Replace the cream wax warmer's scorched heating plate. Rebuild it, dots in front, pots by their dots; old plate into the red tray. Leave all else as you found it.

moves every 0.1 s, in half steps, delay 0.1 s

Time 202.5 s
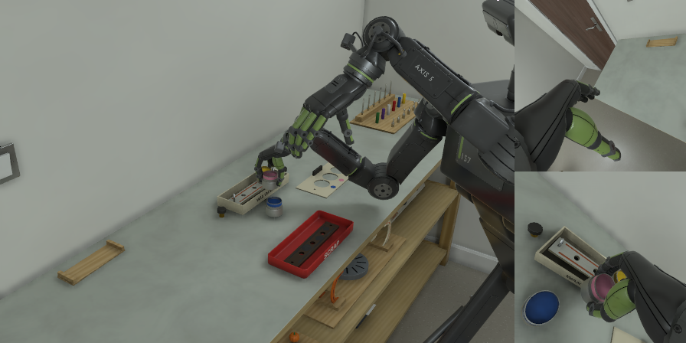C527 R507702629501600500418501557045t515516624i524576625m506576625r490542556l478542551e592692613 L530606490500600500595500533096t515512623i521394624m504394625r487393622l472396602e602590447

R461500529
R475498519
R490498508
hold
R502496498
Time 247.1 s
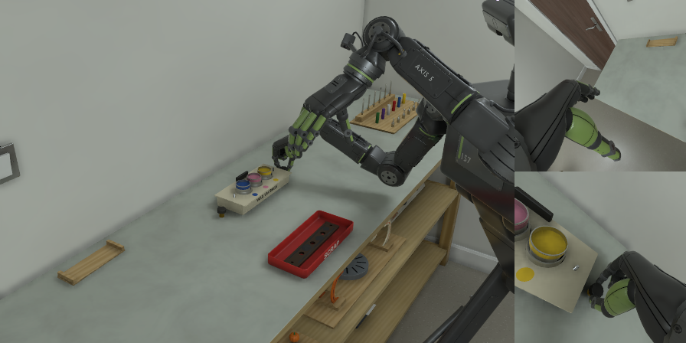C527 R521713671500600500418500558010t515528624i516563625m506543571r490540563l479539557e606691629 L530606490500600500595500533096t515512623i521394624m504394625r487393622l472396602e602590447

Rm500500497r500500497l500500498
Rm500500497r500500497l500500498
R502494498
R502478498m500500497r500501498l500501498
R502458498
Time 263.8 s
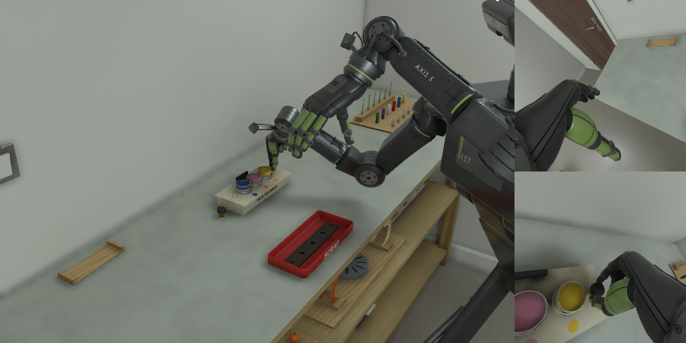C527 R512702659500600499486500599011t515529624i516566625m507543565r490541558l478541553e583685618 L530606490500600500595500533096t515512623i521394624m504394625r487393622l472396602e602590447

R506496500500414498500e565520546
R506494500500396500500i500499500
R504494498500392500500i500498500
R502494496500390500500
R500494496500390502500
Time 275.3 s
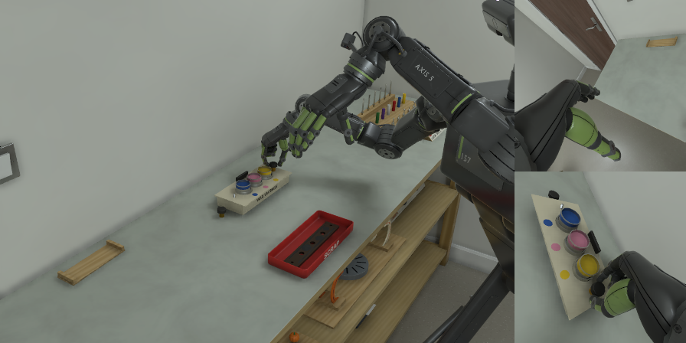C527 R513703659502600500402502479011t515529624i516567625m506543573r490540564l479539558e604675649 L530606491500600500595500533096t515512623i521394624m504394625r487393622l472396602e602590447

R500494496500584504500m500500497r500500497l501500497e513540464
R502494498500604504500m500500497r500500497l500500498
R500496500500606502500m500500497l500500498
R500496500500606502500m500500497r500501497l500500498
R500496502502606502500m500500497r500501497l500501498
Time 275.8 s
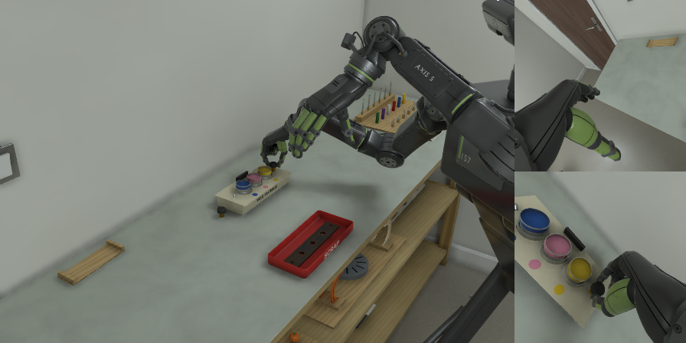C527 R512703659501600499409501542010t514530624i516566625m507543568r490540560l479540555e604682641 L530606490500600500595500533096t515512623i521394624m504394625r487393622l472396602e602590447

R502496502502606502500
R502496502502608500500t501506499i501495499m500500499r500500499
R502496504502608500500t499500500i500501500m500500502r500499502l500499501
R504496502502582500500t500499500i500502500m500500502
R504496500502538500500
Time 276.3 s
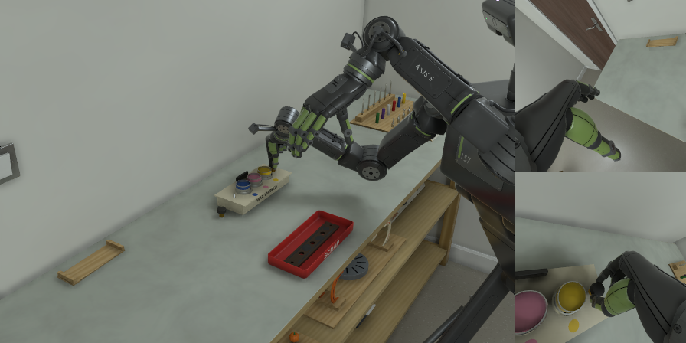C527 R512703659500600500487500599011t514529624i516566625m507543565r490541558l478540553e586684625 L530606490500600500595500533096t515512623i521394624m504394625r487393622l472396602e602590447

hold
Ri500499500
Ri500498500
R502498500
Rt500502499
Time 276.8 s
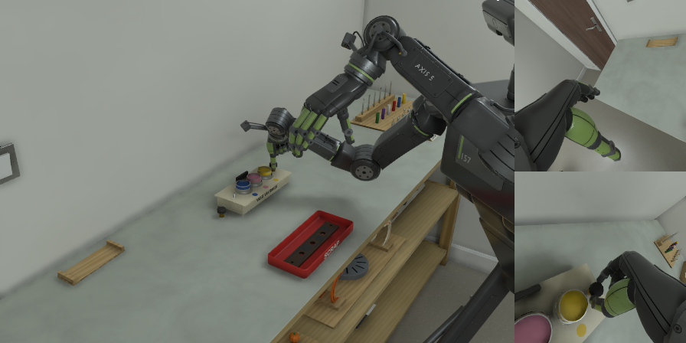C527 R512702659500600500504500600013t514527624i516567625m507543567r490540559l478540554e582682622 L530606491500600500595500533096t515512623i521394624m504394625r487393622l472396602e602590447

R502500502
hold
Rt501503500
R502498500
Rt501504500
R502498500500494500500t501504499
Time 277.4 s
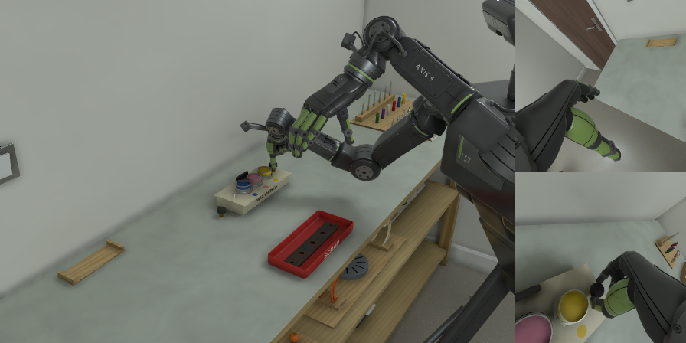C527 R512703659500600500503500600013t514527624i516566625m507543567r490540559l478540554e582682622 L530606490500600500595500533096t515512623i521394624m504394625r487393622l472396602e602590447

R502498500500456500500
R502498500500416500500t501505499
R504498500500396500500
R504496500500392500500e576502562
R504496498500392500500t498505499
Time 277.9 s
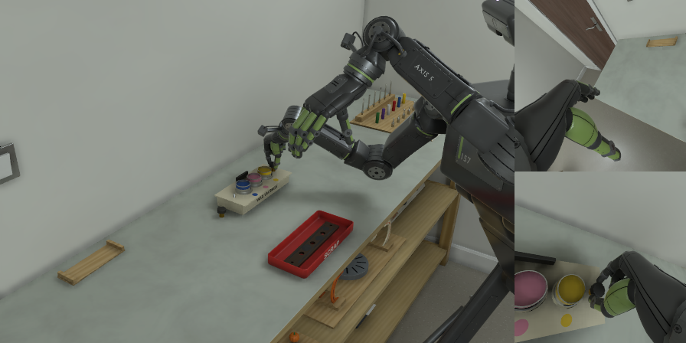C527 R512703659500600500445500583012t517528624i516566625m507543567r490540559l478540554e593685629 L530606490500600500595500533096t515512623i521394624m504394625r487393622l472396602e602590447

R504496498500394500500t497505499
R504496500500394500500t496504499
R502496500500392500500t498501500i499500500m500500508r500500507l501500506
R502496500500392500500t499504499i500495499m500500506r500500505l501500505
R502494500500408502500t500509498i501490498m500501501r500501501l500500501
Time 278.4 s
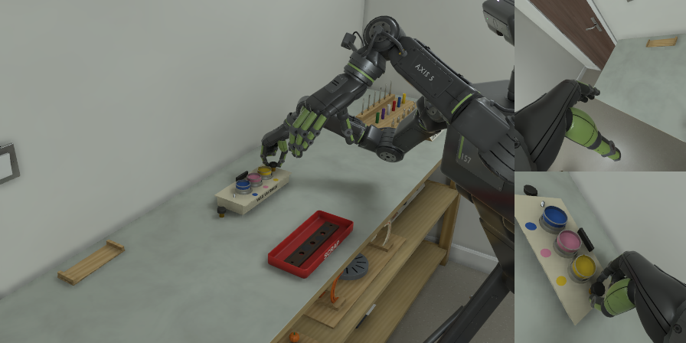C527 R512703659501600500400501499011t516529624i515567625m507543571r490540563l479539557e606679646 L530606490500600500595500533096t515512623i521394624m504394625r487393622l472396602e602590447

R502494500500482504500t500511497i502489497m500500497r500500497l500500497
R502496498500560502500t499512497m500500497r500500497e513528476
R502496498500598502500i501490497m500500497r500500497l501501498
R500496500500606502500m500500497r500500497l501501498
R500496502500606502500t502511497m500500497l501501498
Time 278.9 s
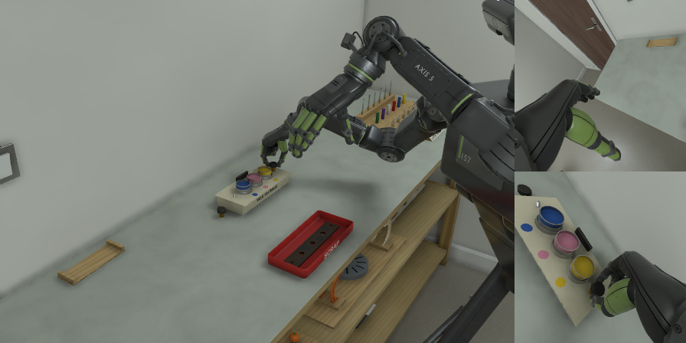C527 R512703659501600500403500523010t515530624i516565625m507544568r491540560l479540555e607679646 L530606490500600500595500533096t515512623i521394624m504394625r487393622l472396602e602590447

R500496502500606502500m500500497r500501497l500500498
R500498502502606502500
R502498504502606502500t501509498i501492498l500500499
R502498504502608500500t500503499i500498499m500500501r500499501
R502498504502592500500t500499500i500502500l500500501
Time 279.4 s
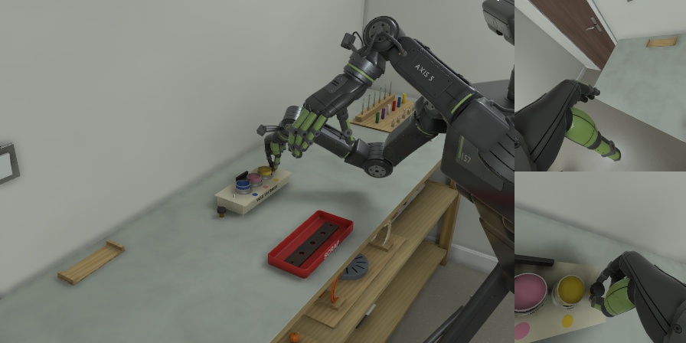C527 R512703659499600499466500594011t516529624i516565625m507544565r491541557l479540552e593684631 L530606490500600500595500533096t515512623i521394624m504394625r487393622l472396602e602590447

R504498502502518500500
R504498500500438498500
R506496500500400498500
R506496498500392498500i500499500
R504496498500392500500
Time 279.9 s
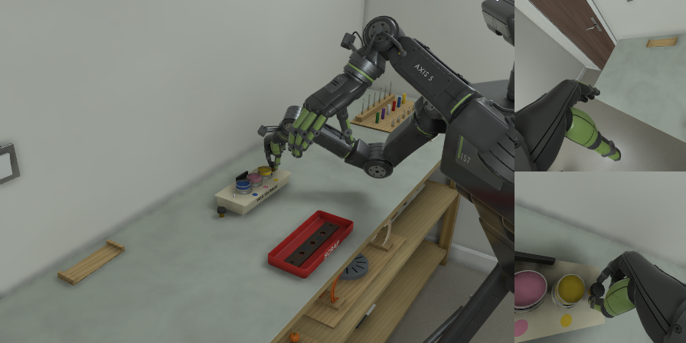C527 R512703659500600500445500584014t516527624i516567624m507544566r491540559l479540553e594685631 L530606491500600500595500533096t515512623i521394624m504394625r487393622l472396602e602590447

R500496496500392500500
R500496496500392500500t499501500
R502496498500392500500i500501500m499500508r499500507l500499506
R504494500498392500500t499505499i500497500
R504492500498408502500t500510498i501492499m500500503r499501502l500500502
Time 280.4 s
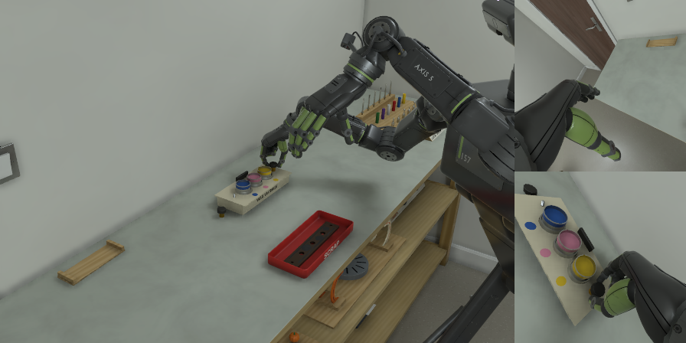C527 R512703659501600501400501499013t516527624i515567625m506543570r490540562l479539556e606678646 L530606490500600500595500533096t515512623i521394624m504394625r487393622l472396602e602590447

R502494500498482504500t500512497i501489497m500500497r500500497l501501497
R500496498500560502500t500511497m500500497r500500497l501501497
R502496498500598502500t500513497i501489497m500500497r500500497l501501498e509542464
R500496500500606502500m500500497r500501497l500501498
R500496502500606502500t502512497
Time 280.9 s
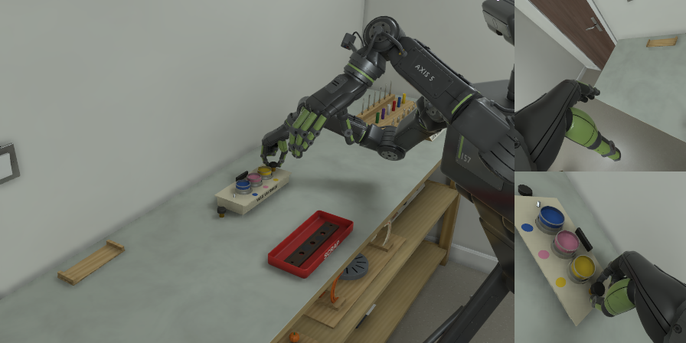C527 R512703659500600500403500523010t514530624i515566625m506543568r490540561l479540555e607678647 L530606490500600500595500533096t515512623i521394624m504394625r487393622l472396602e602590447

R500498502502606502500m500500497r500501497l500500498
R500498504502608502500
R502498504502608502500t502509498i501492498m500500498l500500499
R502498504500606500500t500504499i500498499m500500501r500500501
R502498504500592500500t500499500i500502500l500500501
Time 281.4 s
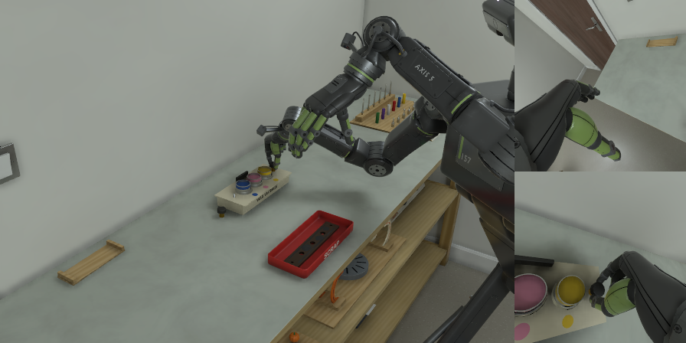C527 R512703659499600500467500594010t515529624i515565625m506543565r490541557l478541553e594684632 L530606490500600500595500533096t515512623i521394624m504394625r487393622l472396602e602590447

R502498502502518498500t500498500i500503500
R504498500502438498500t501499500
R506498500500400498500i500501500
R506496498500394498500i500499500e576496564
R504496496500392500500i500499500
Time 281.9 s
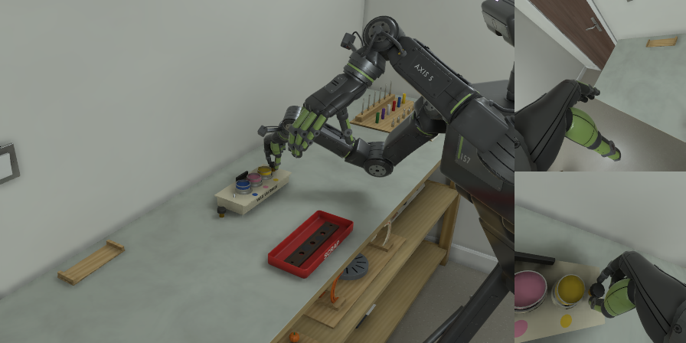C527 R512703659500600500445500584015t515526624i515567625m506543566r490541559l478541553e594684632 L530606491500600500595500533096t515512623i521394624m504394625r487393622l472396602e602590447

R502496496500392500500
R502496498500392500500t500499500m500500501r500500501l500500501
R502496498498392500500t501500500i500502500m500500508r500499507l501498506
R502494498498392500500t500505499i500497499m500500507l501498505e497454544
R504494500500408500500t501510498i501493498m500501503r500500502l501499502
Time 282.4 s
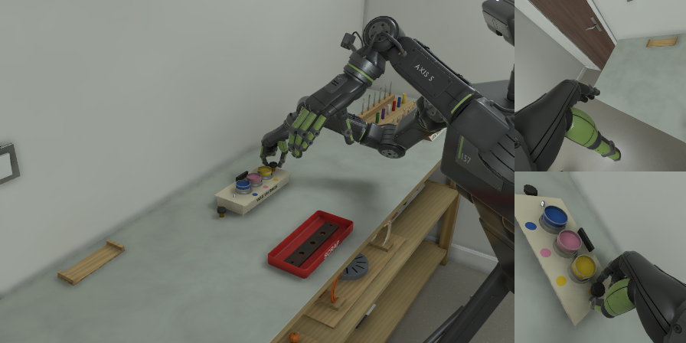C527 R512703659501600500400501499014t515526624i515568625m506543570r490540563l478539557e607677648 L530606490500600500595500533096t515512623i521394624m504394625r487393622l472396602e602590447

R502494500500482502500t501513497i501488498m500500497r500500497l501500497
R500494500498562502500i501490498r500500497l501501497
R500496500498598502500m500500497r500500497l501501498
R502496500500606502500t501512497i501490497m500500497r500500497l500501498e491542454
R502496500502608502500m500500497l500500498
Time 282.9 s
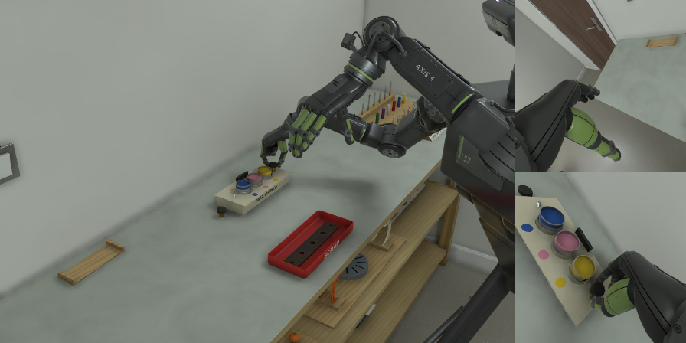C527 R512703659501600500403501522010t515529624i516565625m507543569r490540561l479540555e608676649 L530606490500600500595500533096t515512623i521394624m504394625r487393622l472396602e602590447

R500498502502608502500m500500497r500501497l500500498
R500498504502606502500
R502498504500606502500t501509498i501492498m500500498r500500499l500500499
R502498504500608500500t500503499i500498499m500500501r500499501
R502498504502592498500t500499500i500502500l500500501
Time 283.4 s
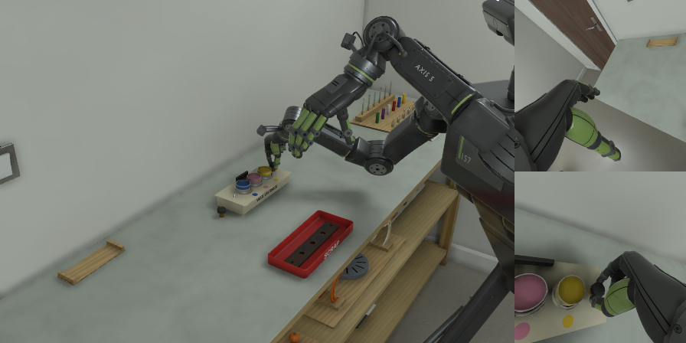C527 R512703659499600499467500594010t515528624i515565625m507543565r490541558l479540553e594684633 L530606490500600500595500533096t515512623i521394624m504394625r487393622l472396602e602590447

R504498502502516498500t500499500
R504496500500438500500e551508540
R506496500500402500500
R506496498500392498500i500499500
R504496496500390500500
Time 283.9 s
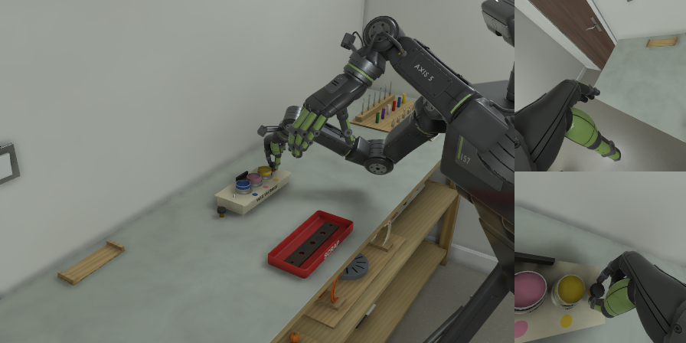C527 R512703659501600500446500584014t515526624i515566624m507543566r490540559l478540554e595683634 L530606491500600500595500533096t515512623i521394624m504394625r487393622l472396602e602590447

R500494496500392500500t499502499
R500494496500392500500t500501500
R502496496500392500500i500502501m500500508r500500507l500499506
R504494498500392502500t500505500i500497500m500500507r500500506l500499505
R504494500498400502500t501510498i501492498m500501503r499501502l501500502
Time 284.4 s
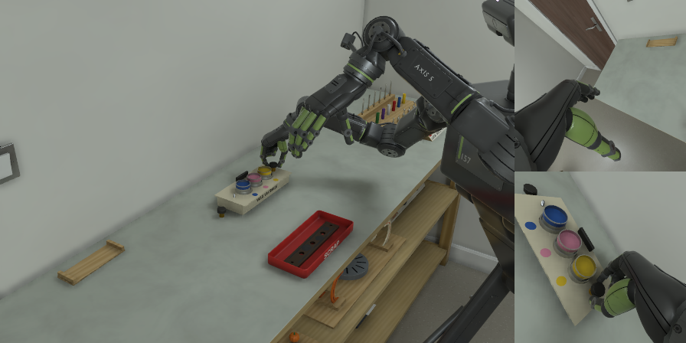C527 R512703659501600501400502499013t515527624i515568625m507543570r491540563l478539557e607676649 L530606490500600500595500533096t515512623i521394624m504394625r487393622l472396602e602590447

R502492500498438502500t501513497i502488497m500500497r500500497l501501497
R502494500498476502500r500500497l501501497
Rt499512496i501489497m500500497r500500497l501500498
R502494498500500502500m500500497r500500497l500500498
Rt499512497m500500497l500500498
